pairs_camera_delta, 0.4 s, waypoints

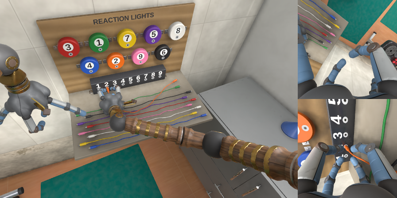R -226 -32 1023, -33 -48 81, -62 76 20, 37, tips 0 -29 179, 27 0 179, 0 28 178, -28 0 178. L -395 80 681, -4 64 76, 16 76 -63, 20, tips 0 19 163, 146 0 157, 0 -20 163, -146 0 157. Base. Camera 821, 4 -64 -77

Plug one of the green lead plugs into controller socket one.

R: position x=+42 y=+30 z=-118 rotation rx=+2.1 ry=-9.7 rz=-9.1 grip=+18 thumb thumb_x=+0 thumb_y=-8 thumb_z=+0 index index_x=+10 index_y=+0 index_z=+0 middle middle_x=+0 middle_y=+9 middle_z=+0 ring ring_x=-9 ring_y=+0 ring_z=+0 | L: position x=+8 y=-24 z=+114 rotation rx=+0.3 ry=-4.2 rz=-5.1 grip=-1 thumb thumb_x=+0 thumb_y=+0 thumb_z=+0 index index_x=+0 index_y=+0 index_z=+1 middle middle_x=+0 middle_y=+0 middle_z=+0 ring ring_x=+0 ring_y=+0 ring_z=+0
